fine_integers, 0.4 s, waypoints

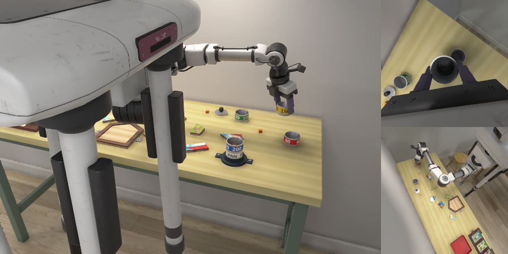R 682 -382 139, 24 -22 -95, -66 -75 1, 57. Base. Camera -447 -435 663, 81 31 -49, 35 -94 -1
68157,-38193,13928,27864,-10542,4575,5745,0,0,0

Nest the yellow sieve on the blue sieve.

67952,-38127,14191,27852,-10543,4640,4730,-7638,3732,1
